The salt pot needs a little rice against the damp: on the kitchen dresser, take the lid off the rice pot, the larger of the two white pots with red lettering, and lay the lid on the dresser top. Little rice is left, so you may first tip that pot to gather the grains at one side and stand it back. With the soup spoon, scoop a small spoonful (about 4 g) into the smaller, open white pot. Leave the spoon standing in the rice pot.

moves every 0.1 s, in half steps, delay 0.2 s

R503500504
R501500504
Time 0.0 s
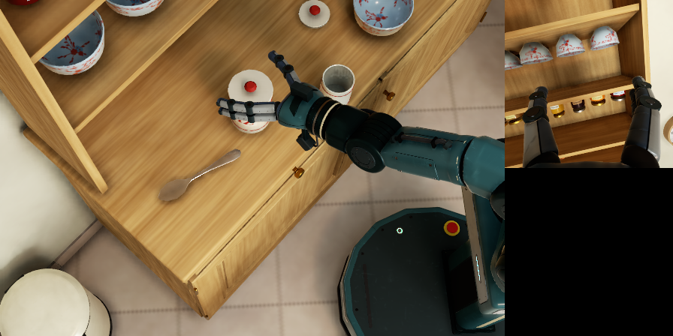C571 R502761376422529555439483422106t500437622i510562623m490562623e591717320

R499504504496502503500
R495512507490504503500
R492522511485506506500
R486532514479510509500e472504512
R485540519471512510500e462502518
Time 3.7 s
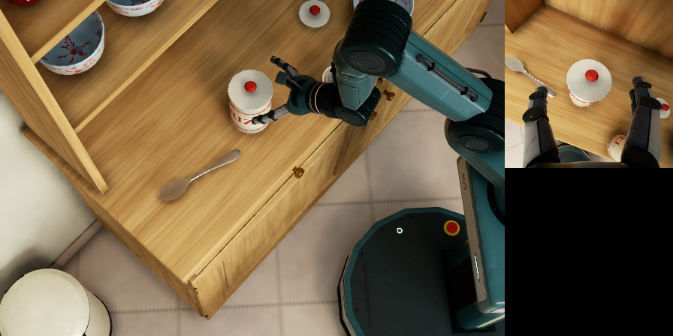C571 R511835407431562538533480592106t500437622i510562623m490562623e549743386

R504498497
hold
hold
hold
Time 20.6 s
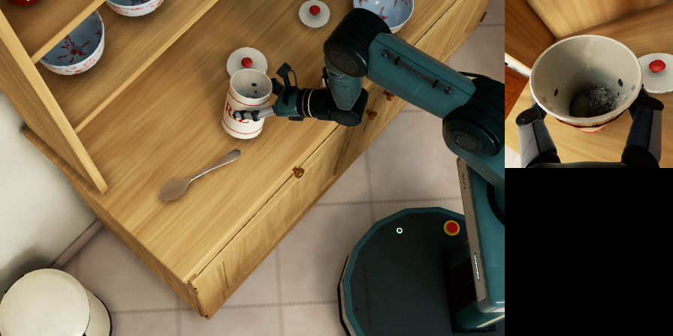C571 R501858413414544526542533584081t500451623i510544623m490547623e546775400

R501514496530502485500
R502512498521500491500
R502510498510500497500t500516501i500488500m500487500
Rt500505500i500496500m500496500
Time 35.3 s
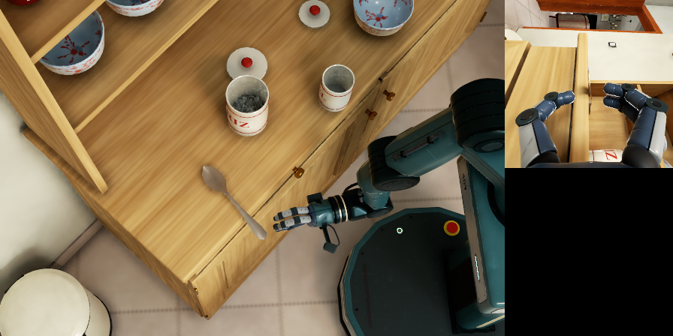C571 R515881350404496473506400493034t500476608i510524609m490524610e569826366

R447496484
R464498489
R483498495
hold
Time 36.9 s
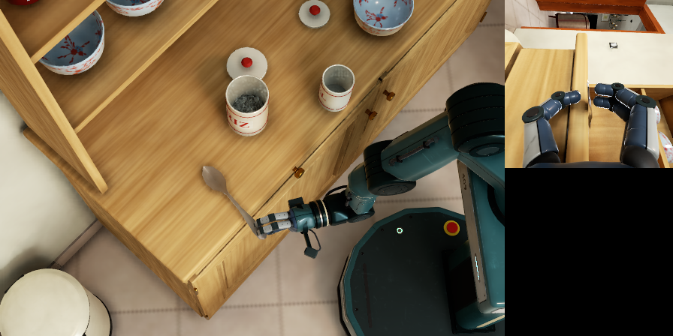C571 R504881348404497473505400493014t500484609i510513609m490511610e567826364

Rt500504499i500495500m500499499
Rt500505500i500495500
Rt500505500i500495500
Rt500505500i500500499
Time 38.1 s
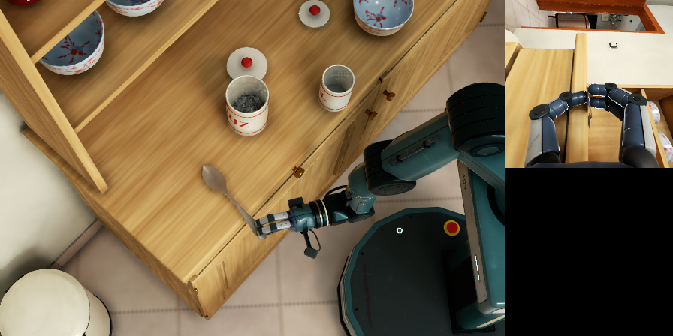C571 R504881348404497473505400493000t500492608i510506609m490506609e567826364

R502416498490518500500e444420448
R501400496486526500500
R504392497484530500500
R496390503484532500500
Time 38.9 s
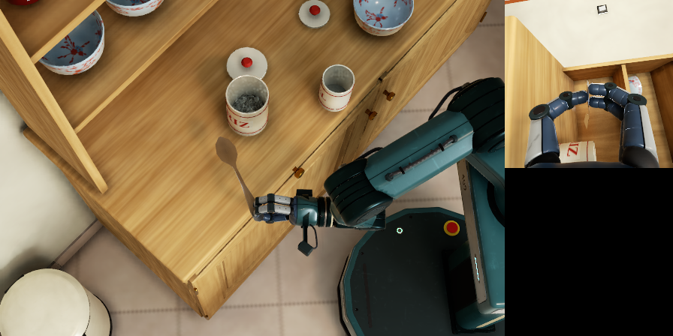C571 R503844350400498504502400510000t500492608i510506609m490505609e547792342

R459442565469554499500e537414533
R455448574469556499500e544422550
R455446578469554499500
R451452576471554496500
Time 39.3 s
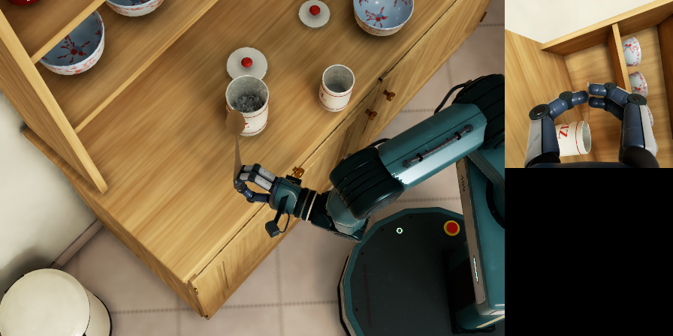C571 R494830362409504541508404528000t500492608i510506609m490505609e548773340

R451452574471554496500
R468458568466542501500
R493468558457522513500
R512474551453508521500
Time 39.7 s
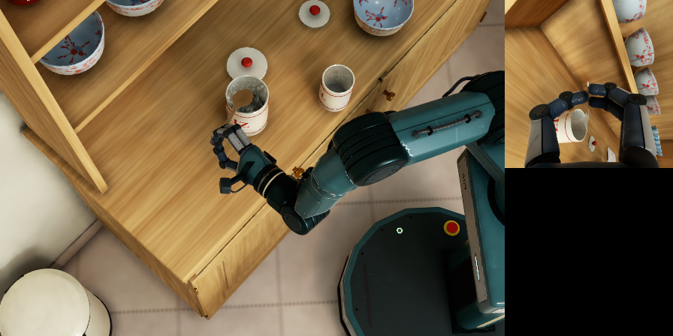C571 R486821378429516568519411541000t500492608i510506609m490505609e547759348

R524478549451500524500
R520484537463500520500
R511492517481500509500
hold
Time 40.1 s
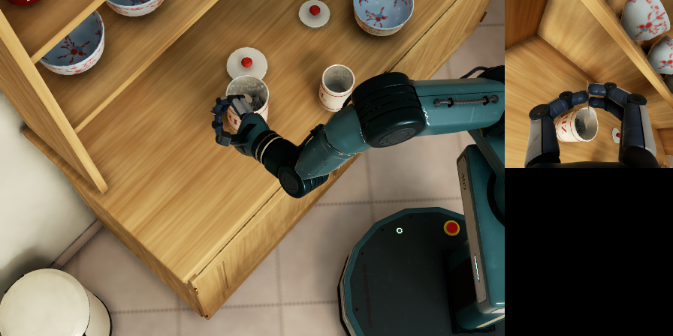C571 R486816389432531566533432566000t500492608i510506609m490505609e553748359

hold
hold
hold
R516524528481500511500
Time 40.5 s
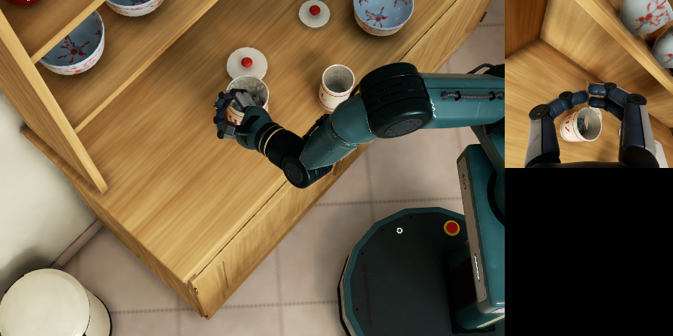C571 R487815391431534564536440571000t500492608i510506609m490505609e555746362

R526552553463500522500
R531568560455500523500
R528570548459500520500e521546556
R519558530476498512500e512544537
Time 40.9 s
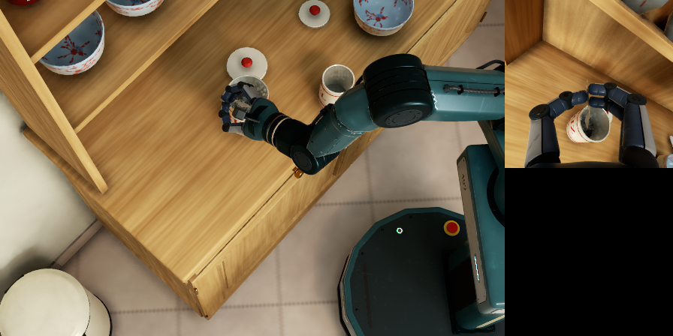C571 R490823398427538558541457580000t500492608i510505609m490505609e557749367

R510542513
R502524502511500494500
R502516498526500486500
R502520498539500480500
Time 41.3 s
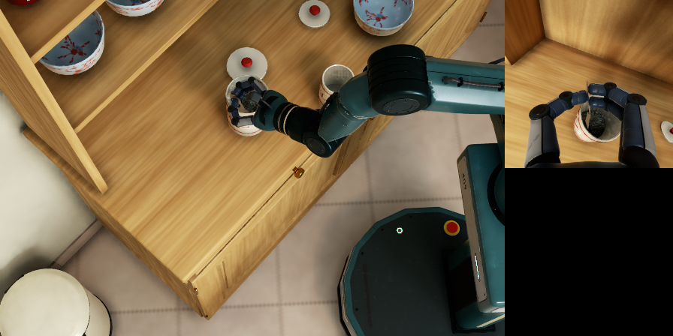C571 R493834404425541551543471586000t500492608i510505609m490506609e559758375

R496528488553500474500
R466532436573500465500
R439536382592500454500t500514489i500485489m500489492
R435542364598502451500
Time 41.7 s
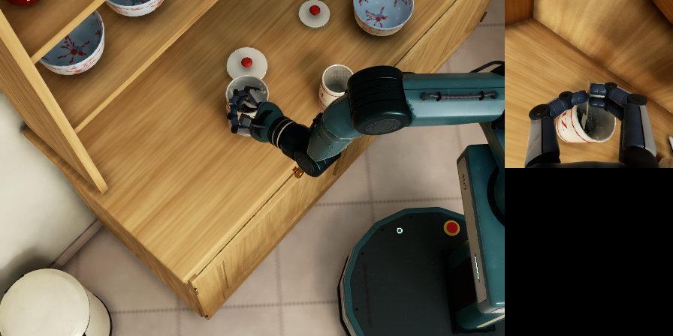C571 R492839402431533564535438570000t500492608i510507610m490505609e552764370

R445544379588502454500
R467526418558500469500e491598430
R487504455528500486500e501548464
R501488492
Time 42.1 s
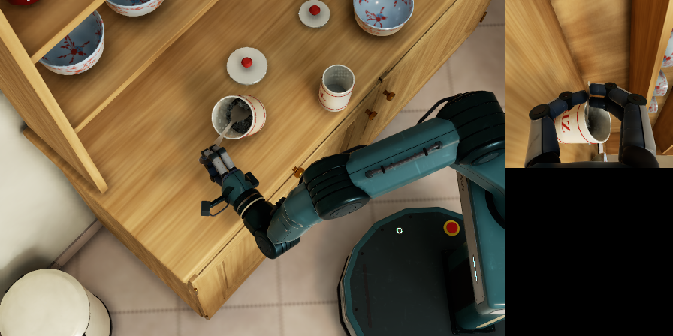C571 R479848376438508578507402516000t500492608i510506610m490505609e538789343

R505482509500498500500
R512482523
R517488532
R517492530502500500500
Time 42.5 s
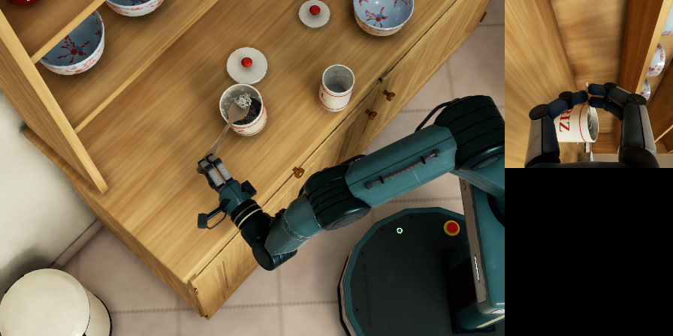C571 R479845374438505578504401509000t500492608i510505609m490506609e538792339

R514496524510500497500
R508514515526500488500
R505532507541500480500
R504526501530502485500
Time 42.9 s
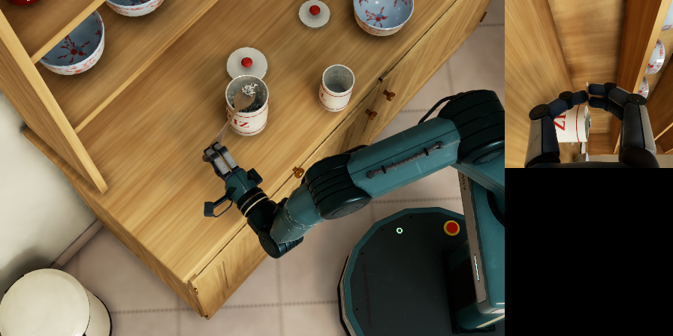C571 R481844379438503578503400506000t500492608i510505609m490506609e539790343

R504508499511500494500
hold
hold
hold
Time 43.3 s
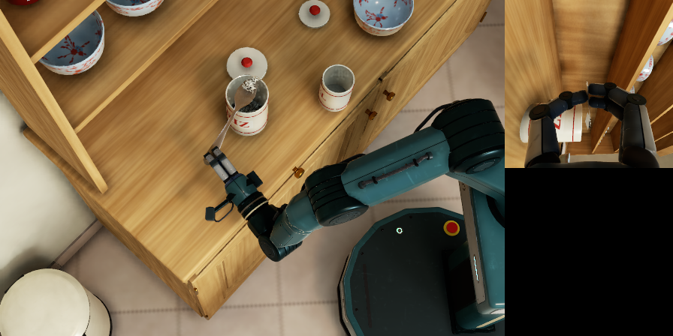C571 R482849380438493578493401486000t500492608i510505609m490505609e539800343

hold
hold
R517490504498500500500
R533480507494500503500
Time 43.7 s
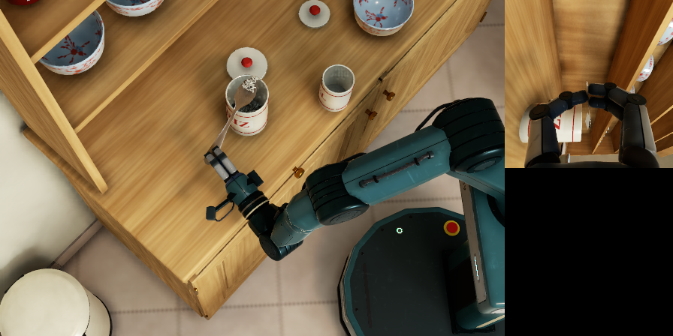C571 R482849380438494578493401486000t500492608i510505609m490506609e539800343

R546478509494500503500
R554480510494502503500
R564486510496502503500e514474496
R573494511498502502500e519486495
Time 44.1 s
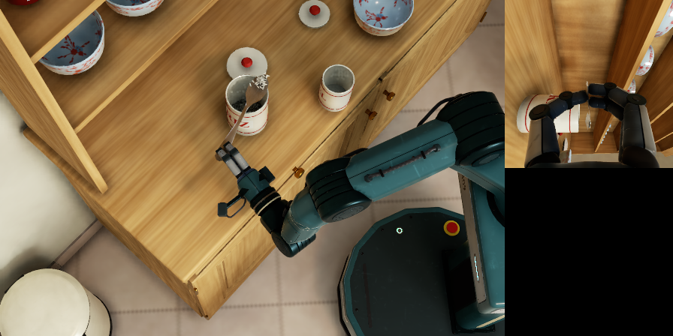C571 R488846381437496578494401490000t500492608i510505609m490505609e539794343

R577496513498500502500
R579496514
R579496514
R577496513498502502500
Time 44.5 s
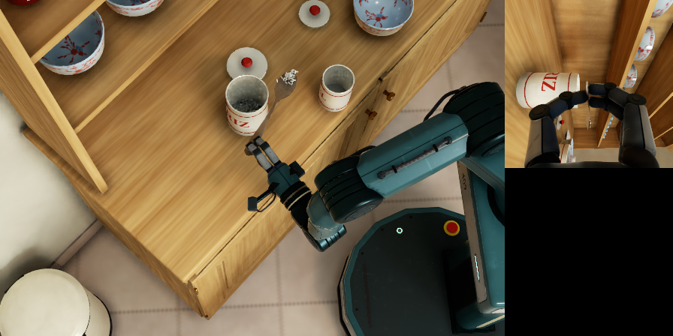C571 R504844384437497578496400493000t500492608i510505609m490505609e543789342

R571498511
R564498510496502503500
R556498510496502503500
R546498509496502503500
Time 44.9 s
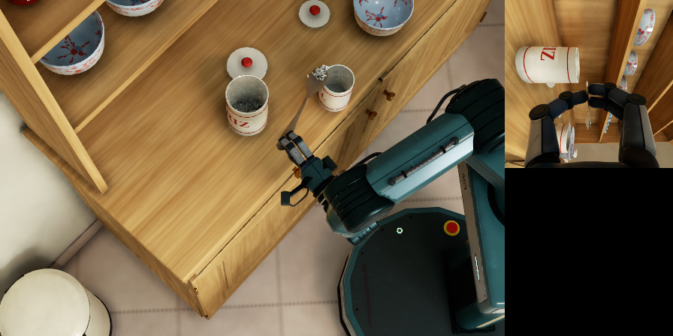C571 R520844386437497578497400494000t500492608i510505609m490505609e547788338

R527498506
R510498502
hold
hold
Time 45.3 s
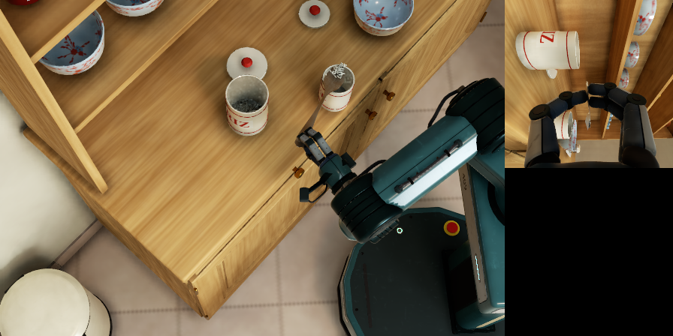C571 R527843388438499578498400497000t500492608i510505609m490505609e550789334

hold
hold
R502500500
hold
hold
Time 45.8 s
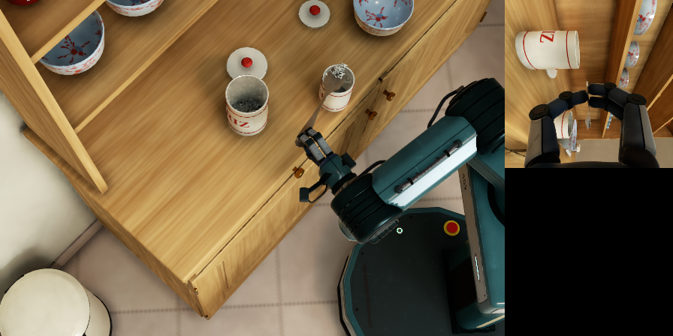C571 R527843388438499578498400497000t500492608i510505609m490505609e550789334

hold
R509496505489500506500e509486503
R514492510476500512500m500489493
R517482516468500517500
R515472522465500520500
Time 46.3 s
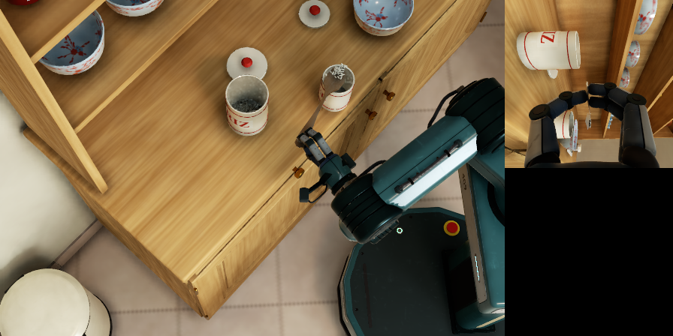C571 R528844388438500579500400500000t500492608i510505609m490505609e550788334

R516458528459500522500
R517450532455500523500
R520446535453500523500
R519448533457500523500
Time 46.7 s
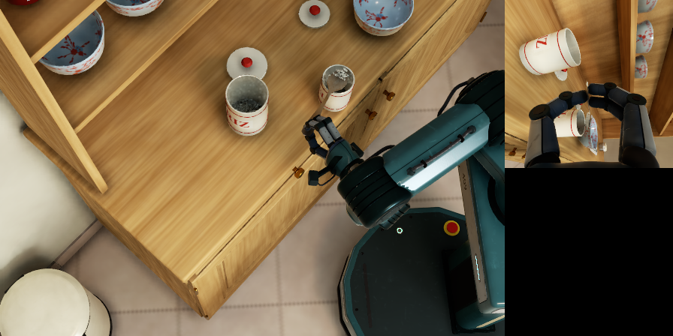C571 R531838392437513577514405527000t500492608i510505609m490505609e551776339

R513468520474500514500e521444543
R507488507491500505500
hold
hold
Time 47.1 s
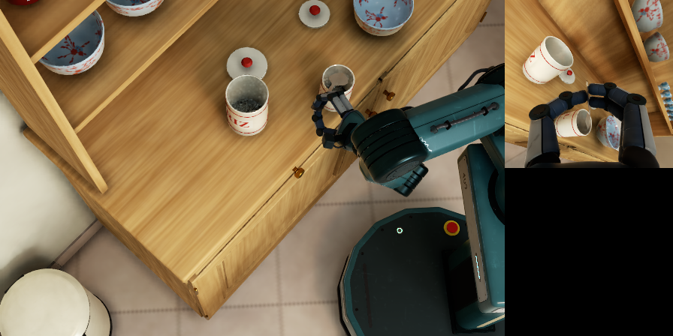C571 R534829398434526571526420554000t500492608i510505609m490505609e555760350

hold
hold
hold
R500492500
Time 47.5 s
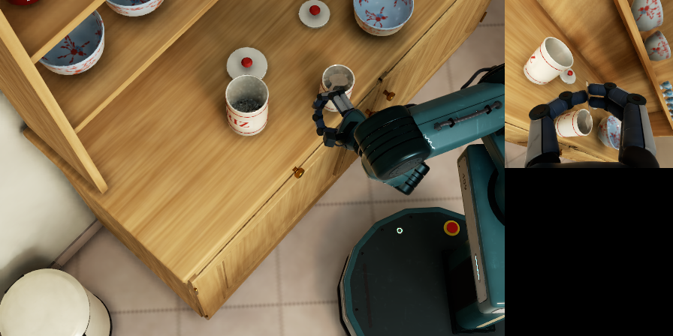C571 R534829398434526571527420554000t500492608i510505609m490505609e556759351

R494458499496500503500e529446518
R483424496491502505500e560402535
R461422496487502506500e566400549
R435438496487500506500e546426548
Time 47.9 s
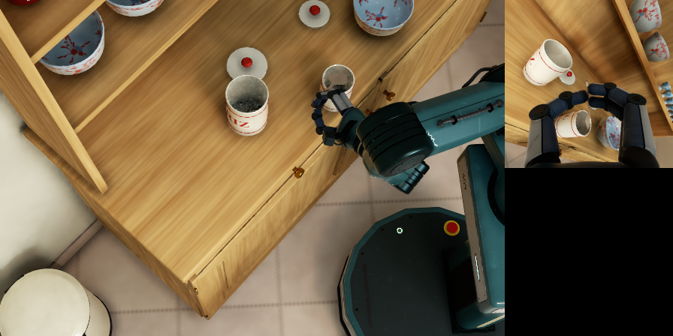C571 R533825398434526570527421555000t500492608i510505609m490505609e558755352

R412458495487498508500e518460538
R402474495487498508500
R398482493487500508500
R400482493485500508500
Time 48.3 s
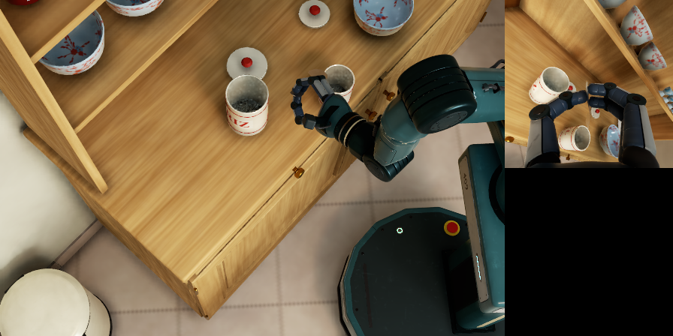C571 R520812397433530568532428562000t500492608i510505609m490505609e567738362

R402486495485498508500
R411492499481498509500
R445510508470498517500
R482528515461500522500
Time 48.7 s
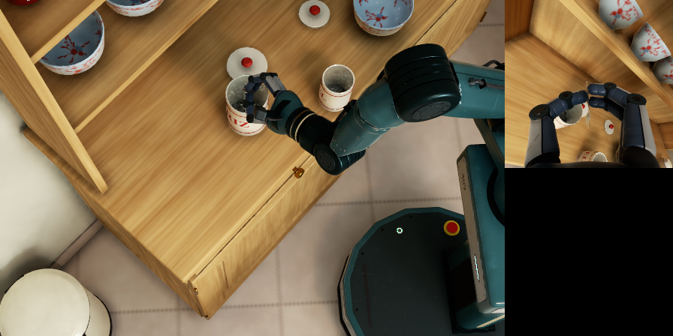C571 R501808396432533565535436569000t500492608i510505609m490505609e562738365

R504524514470500515500
hold
hold
hold
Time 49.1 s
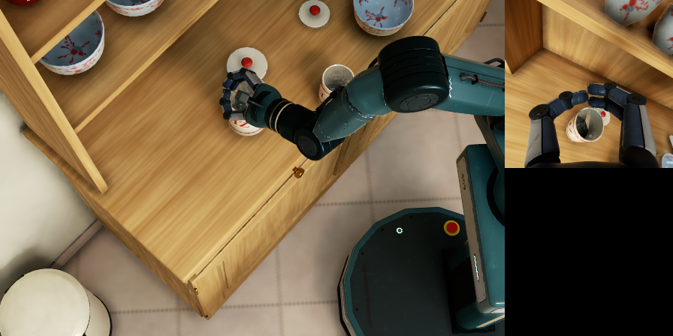C571 R491812398427539557541459581000t500492608i510505609m490506609e561740370

hold
hold
R502498500
R502498498
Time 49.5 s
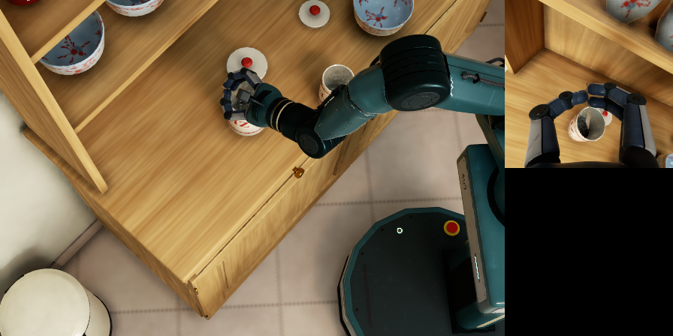C571 R491812398427539556541460582000t500492608i510505609m490506609e561740370

hold
hold
hold
R510534515487500508500
R517572530474500514500
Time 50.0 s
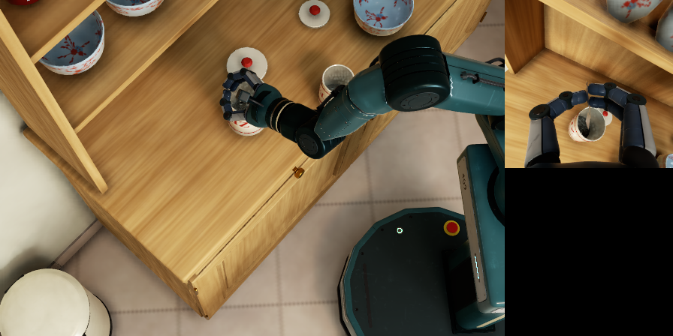C571 R490812398427539556541460582000t500492608i510505609m490506609e561740370

R517586530474500514500e499564535
R513580520477500512500
R509560507
R504540497498498500500
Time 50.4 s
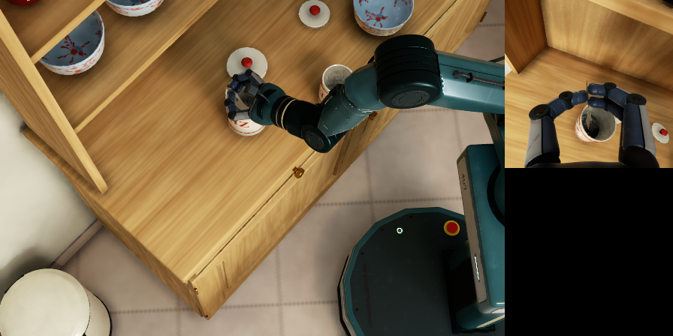C571 R492824402424541551544474586000t500492608i510505609m490506609e560749375

R498524490513498492500
R498518490528500486500
R502526500549500476500
R500538498566500466500t500514488i500485489m500489494
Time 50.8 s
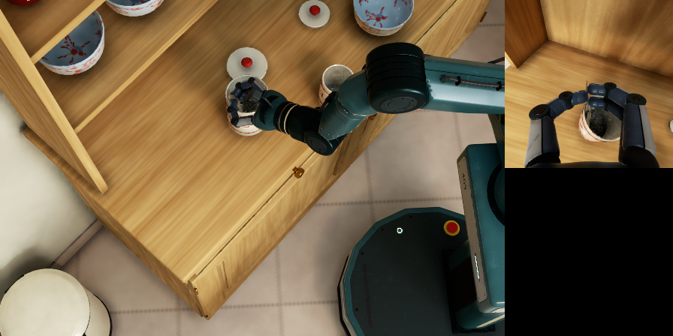C571 R493835403424542549543476587000t500492608i510505609m490506609e558758375

R472536448581500459500
R442530387592500454500
R437536366596502451500
R447540379588502456500
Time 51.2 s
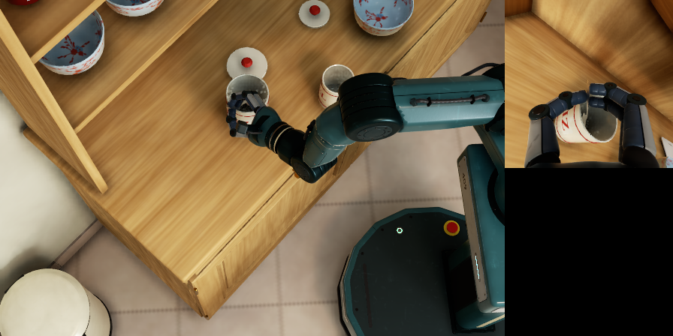C571 R490841399432531566532432566000t500491608i510506610m490505609e547769364

R467526414558500471500
R482504450528500486500
R496488484
R503480508500500500500
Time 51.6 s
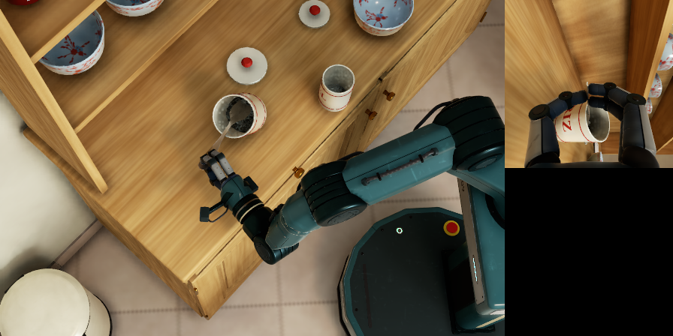C571 R479848375438507578507401513000t500491608i510505609m490505609e538792340

R512482524
R517488532e508482525
R517492530502498500500
R514496524510500497500
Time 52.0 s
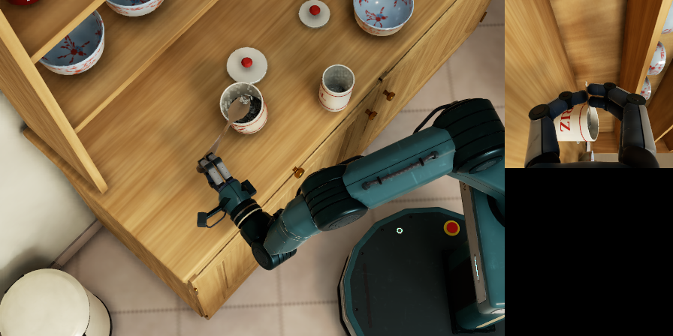C571 R479846374439505579505401510000t500491608i510505609m490505609e537790339

R508516515526500486500
R505532507539500480500
R504524501530500485500
R504508499
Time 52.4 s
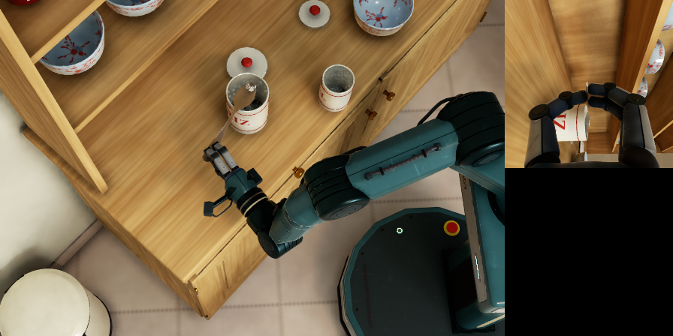C571 R481846380438501579500400501000t500491608i510505609m490505610e538792343

hold
hold
hold
hold
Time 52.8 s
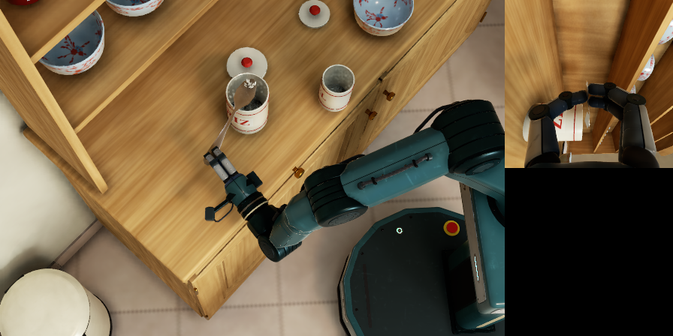C571 R482849380438494578494401488000t500491608i510505609m490505609e539799343

R500498502
R501498504502500500500
hold
R502498502
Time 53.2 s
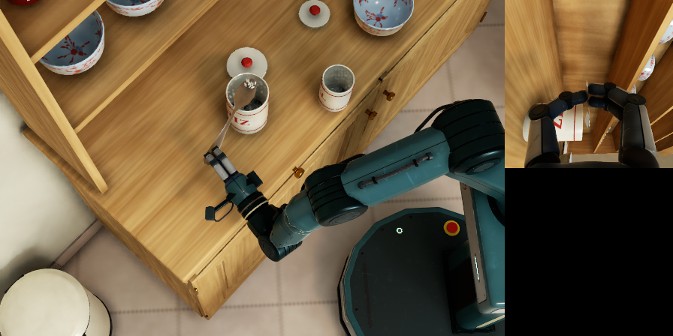C571 R482849380438494578494401488000t500491608i510505609m490505609e539799343

hold
hold
R517490504496500501500
R533480507494502503500
R548476509494502503500
